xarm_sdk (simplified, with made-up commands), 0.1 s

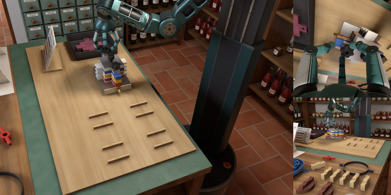R 381 -382 155, 0 0 -100, 51 86 0, 46, tips 0 -31 153, 27 15 152, -28 16 153. Base. Camera 1083 557 856, -55 -52 -65, -72 69 6
arm.set_servo_cartesian([381.3, -382.2, 154.6, 179.9, -0.1, 149.4])
arm.set_gripper_position(264)
arm.move_thumb(0.0, -31.0, 152.8)
arm.move_index(26.5, 15.3, 152.4)
arm.move_middle(-27.8, 16.0, 152.8)
base.move(0.0, 0.0, 0.0)

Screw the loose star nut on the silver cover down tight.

arm.set_servo_cartesian([405.1, -374.5, 154.5, 180.0, 0.1, 149.4])
arm.set_gripper_position(258)
arm.move_index(26.0, 14.9, 152.4)
arm.move_middle(-25.9, 14.8, 152.4)
base.move(-0.1, 0.0, 0.0)
